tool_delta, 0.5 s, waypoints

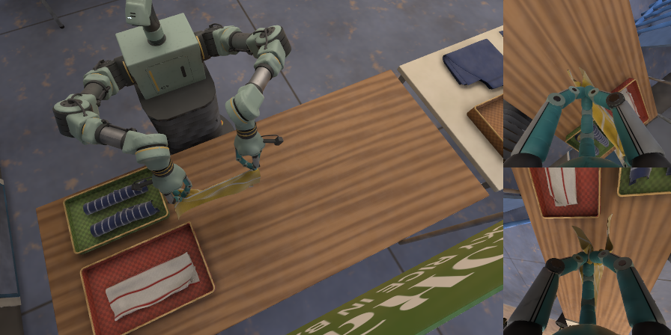R -223 881 256, 9 97 -23, 15 21 97, 4, tips 0 -7 148, 10 7 147, -8 7 147. L 12 883 360, 14 94 -32, 38 -35 -86, 0, tips 0 3 147, 3 -7 147, -8 -4 143. Base. Camera 1203, 0 93 37, 100 -1 0

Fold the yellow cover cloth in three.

R501500500500500500510t500520488i477486484m522485484 L500500499500500500514t500481488i479518482m515509490 B499354498
